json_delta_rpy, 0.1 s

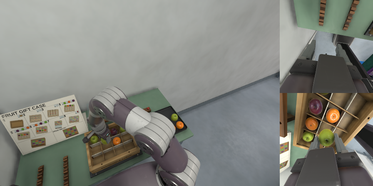R 410 35 128, 0 -1 -100, -81 -58 1, 51. L 244 408 169, -1 0 -100, 0 -100 0, 70. Base. Camera 16 -29 888, 63 -28 -72, -40 -92 0

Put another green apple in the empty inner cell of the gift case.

{"right": {"grip": 0.51}}
